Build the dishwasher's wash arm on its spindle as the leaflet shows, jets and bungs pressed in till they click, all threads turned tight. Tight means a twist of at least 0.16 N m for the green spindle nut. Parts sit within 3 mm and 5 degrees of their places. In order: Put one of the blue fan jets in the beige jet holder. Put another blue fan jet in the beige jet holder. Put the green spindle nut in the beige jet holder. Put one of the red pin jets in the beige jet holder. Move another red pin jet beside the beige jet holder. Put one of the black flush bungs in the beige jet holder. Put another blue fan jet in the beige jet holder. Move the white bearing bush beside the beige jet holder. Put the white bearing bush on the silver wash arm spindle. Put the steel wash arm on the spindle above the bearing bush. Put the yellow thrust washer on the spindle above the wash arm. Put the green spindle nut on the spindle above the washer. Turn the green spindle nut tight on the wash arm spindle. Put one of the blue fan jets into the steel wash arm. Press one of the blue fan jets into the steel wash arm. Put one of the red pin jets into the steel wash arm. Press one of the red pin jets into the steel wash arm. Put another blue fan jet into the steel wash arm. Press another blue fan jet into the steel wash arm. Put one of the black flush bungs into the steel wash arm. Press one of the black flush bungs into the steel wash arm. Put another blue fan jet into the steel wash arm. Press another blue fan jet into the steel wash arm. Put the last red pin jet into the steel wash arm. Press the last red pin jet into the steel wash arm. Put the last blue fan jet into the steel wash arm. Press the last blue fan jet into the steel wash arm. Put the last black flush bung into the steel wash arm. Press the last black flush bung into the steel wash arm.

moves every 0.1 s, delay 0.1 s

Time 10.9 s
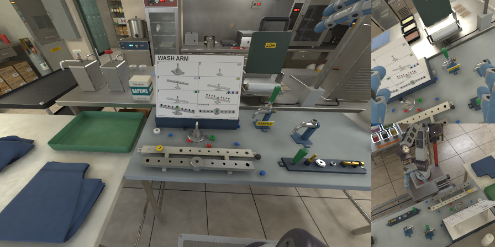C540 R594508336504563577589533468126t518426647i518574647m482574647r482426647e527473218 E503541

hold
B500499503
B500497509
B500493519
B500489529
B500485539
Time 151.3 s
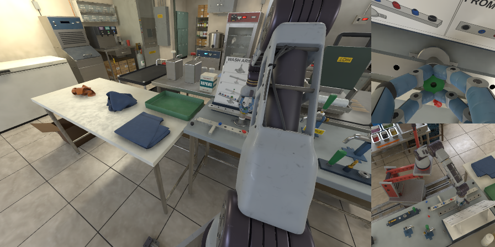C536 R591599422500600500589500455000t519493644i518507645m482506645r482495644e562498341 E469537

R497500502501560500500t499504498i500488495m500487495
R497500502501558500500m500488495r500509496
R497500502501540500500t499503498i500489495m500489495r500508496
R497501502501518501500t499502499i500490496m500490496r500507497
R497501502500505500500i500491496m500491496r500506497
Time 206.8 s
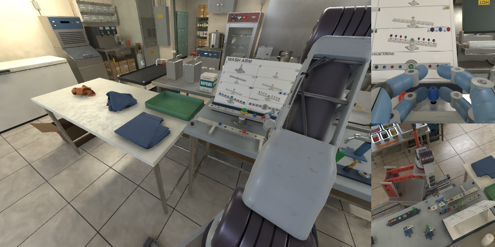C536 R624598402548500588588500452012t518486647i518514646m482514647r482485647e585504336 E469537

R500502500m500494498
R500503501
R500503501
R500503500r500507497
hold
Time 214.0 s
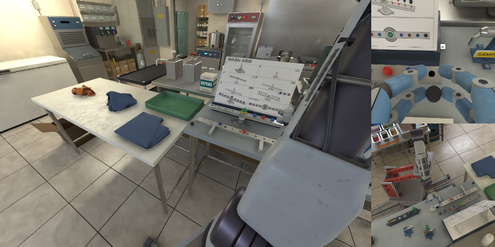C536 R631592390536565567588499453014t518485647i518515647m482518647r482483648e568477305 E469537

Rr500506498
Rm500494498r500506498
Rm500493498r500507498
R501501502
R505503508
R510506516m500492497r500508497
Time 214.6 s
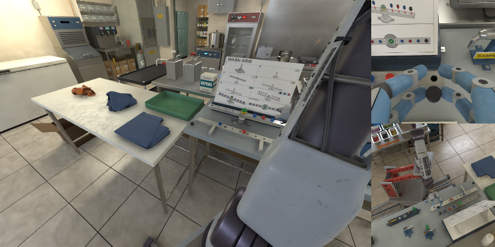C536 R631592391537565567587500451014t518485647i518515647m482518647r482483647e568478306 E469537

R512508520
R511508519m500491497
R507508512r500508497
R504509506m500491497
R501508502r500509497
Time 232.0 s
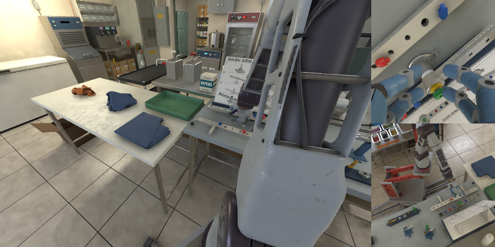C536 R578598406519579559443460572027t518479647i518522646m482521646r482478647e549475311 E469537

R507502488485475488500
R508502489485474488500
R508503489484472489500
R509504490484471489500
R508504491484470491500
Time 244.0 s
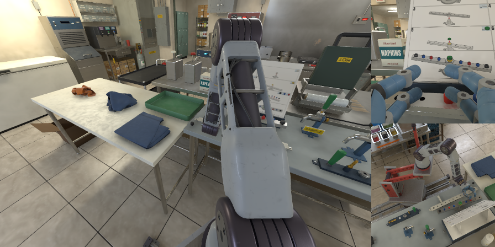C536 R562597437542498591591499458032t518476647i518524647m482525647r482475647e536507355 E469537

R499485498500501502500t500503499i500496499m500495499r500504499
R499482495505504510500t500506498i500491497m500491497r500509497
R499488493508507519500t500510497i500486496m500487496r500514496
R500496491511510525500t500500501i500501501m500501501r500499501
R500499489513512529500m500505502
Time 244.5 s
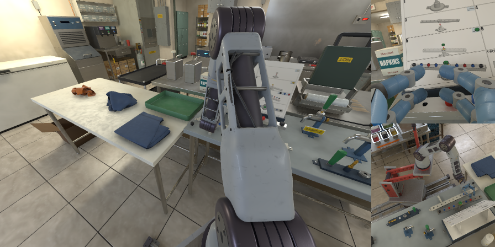C536 R562592434550500587584522451013t518484645i518513644m482514644r482486644e532502350 E469537

R500501489515514530500t500494502
R499501489516514530500
R499503490517514529500t500499500r500499500
R499503491518515528500
R498503492519515528500
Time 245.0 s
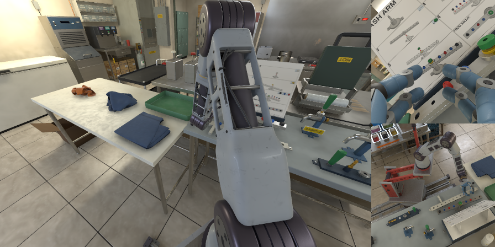C536 R563593428568508573546573449027t518478647i518521647m482521646r482479647e525500347 E469537

R498503491519515527500
R497503492520516526500
R497504493521516525500
R496504493522517524500
R496504493522517524500
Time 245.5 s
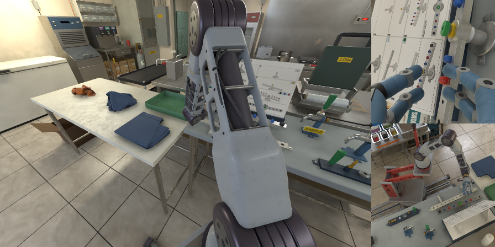C536 R562595424580518557495597477027t518478647i518521647m482521646r482479647e520500346 E469537

R496504495522517523500
R496504495522517522500
R495504496523518522500
R495503496523519521500
R495503497523519520500
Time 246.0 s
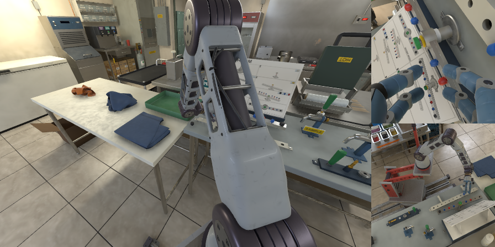C536 R560598421586531540457587524027t518478647i518521647m482521646r482479647e518499345 E469537

R494503498523519520500
R495502499523520520500
R495502499523521519500
R495502500523522518500
R495502500523522518500
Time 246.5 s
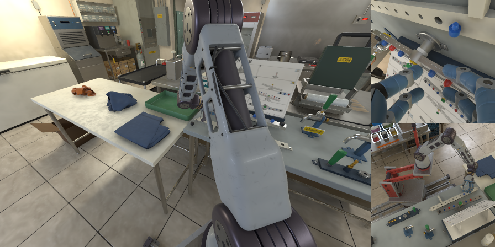C536 R557599419585547525451550571027t518478647i518521647m482521646r482479647e518498344 E469537

R496501501522522518500
R497501501522523517500
R497501501522524516500
R497500501521525516500
R498500502521525516500
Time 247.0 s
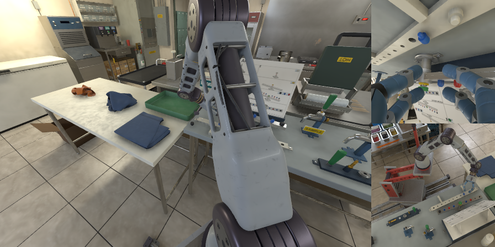C536 R554600419576563513480504598027t518478647i518521647m482521646r482479647e521497343 E469537

R499500502520526515500
R500500502519527515500
R500500502519527515500
R501499502519528514500
R501499502518529514500
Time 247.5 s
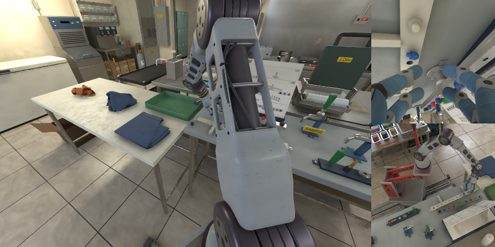C536 R554601420562579504531471591027t518478647i518521647m482521646r482479647e526495342 E469537

R503500502516529514500
R504501501515529513500
R504501501514530513500
R504501501514531513500
R506502500513532512500
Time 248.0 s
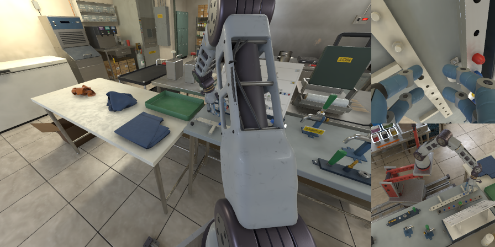C536 R555602421543591499578464551027t518478647i518521647m482521646r482479647e532494342 E469537

R506502499512532512500
R507503499511533512500
R507503499509533512500
R506505498508533512500
R506505497507533511500
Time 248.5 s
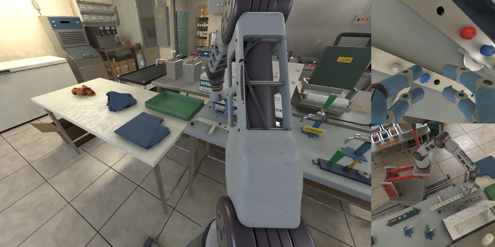C536 R557604420522598497597478491027t518478647i518521647m482521646r482479647e540493341 E469537

R507506496506534511500
R507507497505533511500
R506507496504529510500
R504507496502525508500
R503505496501520506500
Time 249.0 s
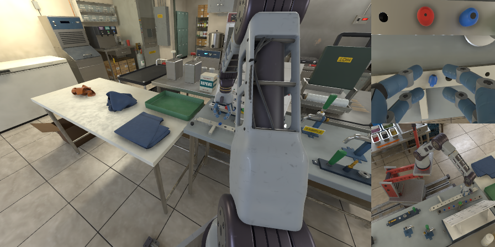C536 R559607418503600498580496440027t518478647i518521647m482521646r482479647e546493340 E469537

R502505497500514505500
R501502498500507503500
R500501500500503501500
R500500500
hold
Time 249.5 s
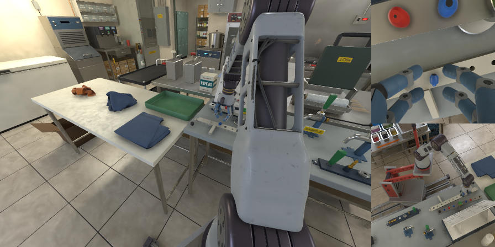C536 R560608418499600498571500429027t518478647i518521647m482521646r482479647e548493340 E469537

R500502500
R501509500501499500500
R502518500
R502521500501500499500
R500519500
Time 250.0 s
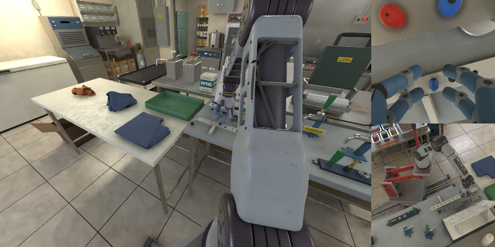C536 R560614418499600499571500430027t518478647i518521647m482521646r482479647e548495342 E469537

R499513500
R500508500t500502500i500498500m500499500r500502500
R500504500t500505500i500495500m500495500r500505500
Rt500505500
Rt500505500i500494500r500505500
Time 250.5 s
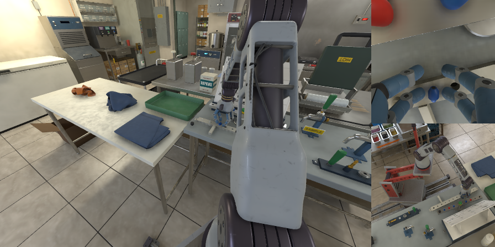C536 R560618418500600499571500430019t518482647i518518647m482518646r482482647e548497344 E469537

Rt500501500i500498500m500499500r500501500
Rt500505498i500493497m500494498r500506498
R500499500t500506498i500491497m500491497r500509497
R500492502t500506498i500492497
R501483504502500500500
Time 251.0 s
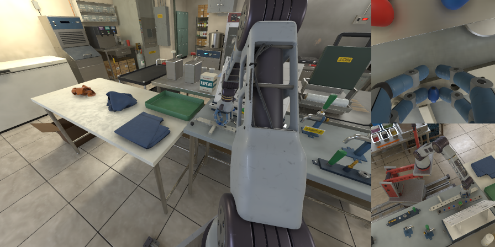C536 R560617418500600499571500430003t518489645i518508644m482515646r482486646e548497344 E469537

R501478507511499501500t500497502i500506502m500499501r500500501
R501478510521498500500t500496502i500507503
R500479512529497498500m500499501
R500481513533497495500
R500481512534498491500m500498500r500502500
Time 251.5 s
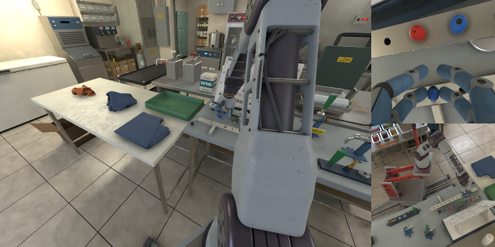C536 R561606424501593536574524437011t518486647i518514647m482515647r482484647e547486331 E469537

R498482512533498488500
R496485511529499485500r500503500
R497487510525500484500r500503499
R497489510523502480500m500497499
R495488512524502477500
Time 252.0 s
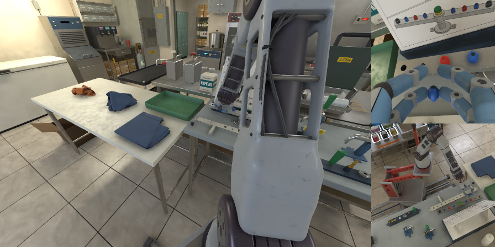C536 R560598431521562576582530452012t518486647i518514647m482515648r482485647e541483327 E469537

R494489513523503473500r500503499
R494488514522505472500m500497498
R493490514519506473500
R494491513517507476500m500496498r500504498
R496493512514506480500
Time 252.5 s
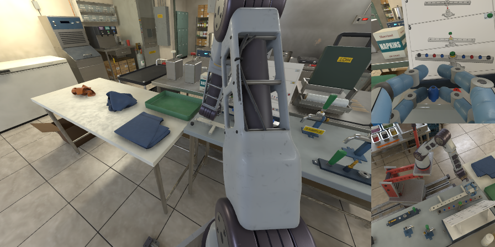C536 R559590438547517587587507452012t518486647i518514647m482515647r482485647e532495342 E469537

R496494512511505485500
R498496509507504491500
hold
hold
R499500500501500500500
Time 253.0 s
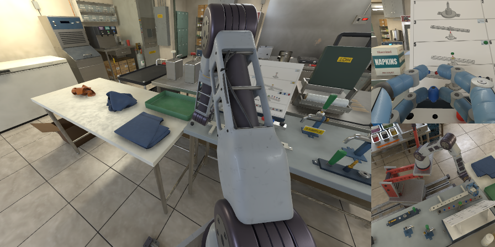C536 R558588441553500585585499447012t518486647i518514647m482515647r482485647e529502349 E469537

Rm500495499
hold
Rr500504499
R501505501500501500500
R503513503500503500500
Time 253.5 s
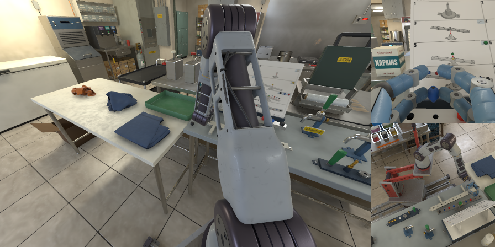C536 R558589442553500585585500447012t518486647i518514647m482514647r482485647e528502350 E469537

R503519504500503500500m500495498r500505498
R502519502
R500515500
R500511500
R500506500r500506498
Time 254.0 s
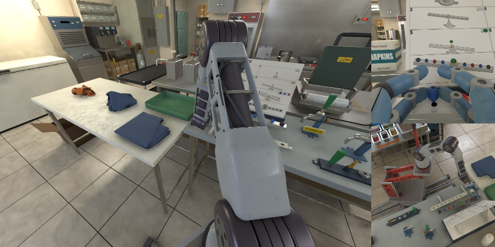C536 R559597442555500583583500445012t518486647i518514647m482514647r482485647e527509355 E469537

R500504500
R500503500
R500503501
R500503501
R500503500
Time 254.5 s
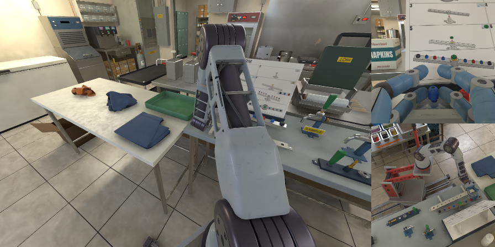C536 R559599443555500583583500445012t518486647i518514647m482514647r482485647e527510356 E469537

R500503500
hold
Rr500507498
hold
hold
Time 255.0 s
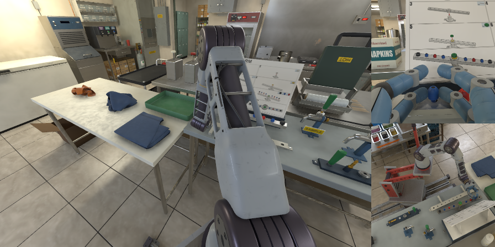C536 R559599443555500583583500445012t518486647i518514647m482515647r482486647e527511357 E469537

R500494500
R500488500m500494498
R501482499500501501500
R501481500
R500479500
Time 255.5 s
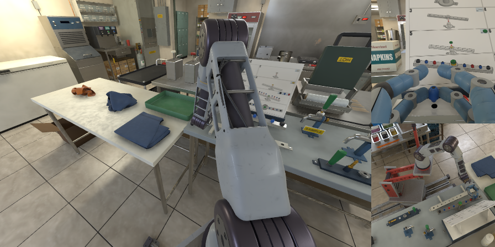C536 R559593442556500583583500444012t518486647i518514647m482515647r482486647e528506353 E469537

R500482500
R500488499
hold
Rm500493498
hold
R500501500
R501508500m500493497
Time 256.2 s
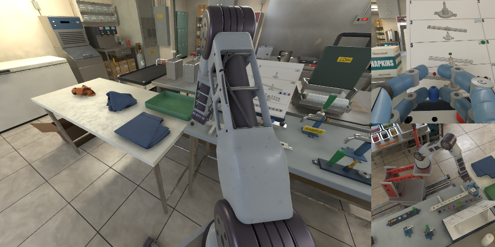C536 R559588442556500583583500444012t518486647i518514647m482515647r482486647e528502350 E469537

R501516500
R500520500
R499519500
R500513500
R500509500m500493498
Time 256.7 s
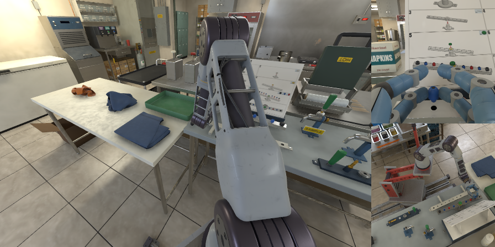C536 R559596442556500583583500444012t518486647i518514647m482514646r482486647e527508355 E469537

R500504500
R500504501
R500503501
R500503500r500507498
R500503500
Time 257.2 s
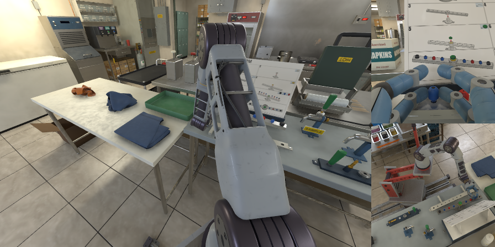C536 R559598442556500583583500444012t518486647i518514647m482514647r482486647e527510356 E469537

R501503500
hold
R500501500m500492498
hold
Rm500492497
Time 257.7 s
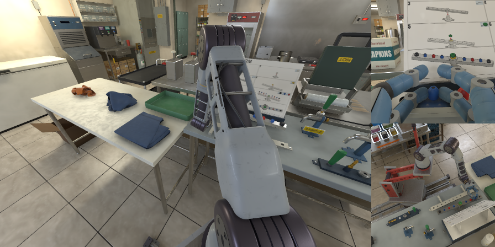C536 R559599442556500583583500444012t518486647i518514647m482514647r482486647e527511356 E469537

hold
hold
R498499497
R496500494
R496500495r500508497
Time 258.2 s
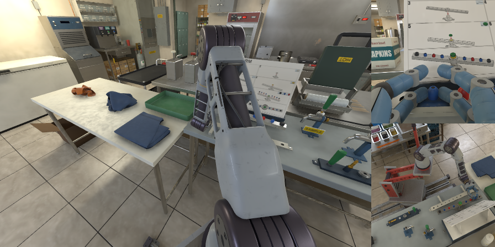C536 R559599442556500583583500444012t518486647i518514647m482514647r482485647e527510356 E469537

R499500498t500498500i500501500m500494497r500506497
Rt500495500i500505500m500498497r500502497
Rt500492500i500508500m500503498r500498498
Rt500492500i500509500m500506498r500495498
Rt500494500m500507499r500493499
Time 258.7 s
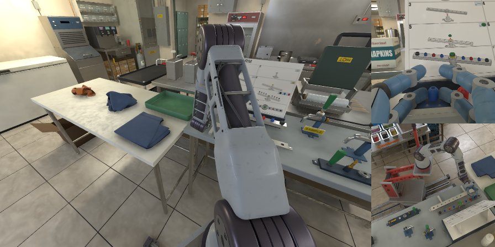C536 R558599441556500583583500444023t518480647i518519647m482516645r482484645e527510356 E469537

Rm500507501r500493501
Rm500505502
Rr500497502
R500499500
R500492500
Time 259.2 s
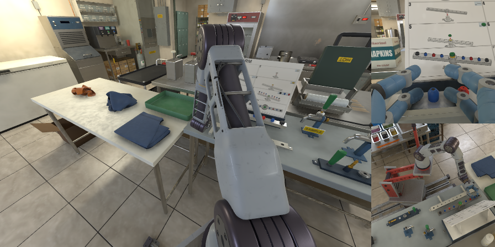C536 R558599441556500583583500444032t518476647i518524647m482524646r482477646e527510356 E469537

R498485501
R490486507
R482494512
R485504510
R494512504
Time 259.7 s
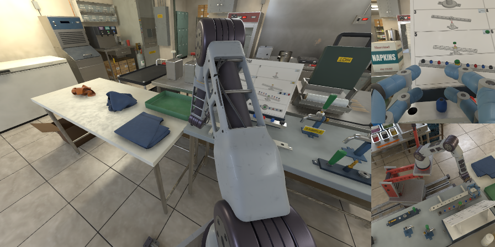C536 R554595444556500583583500444032t518476647i518524647m482524646r482476647e524508354 E469537

R500514501
R500513500
hold
hold
R500507499
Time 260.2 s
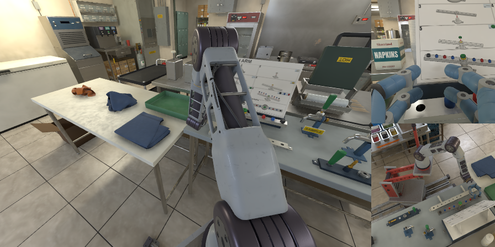C536 R553598445556499583583500444032t518476647i518524647m482524646r482476647e523511357 E469537

Rm500501501
R500505499i500501500r500499500
R499494499
R496483497499499501500
R487480488496494502500m500501500
R477485478492488504500
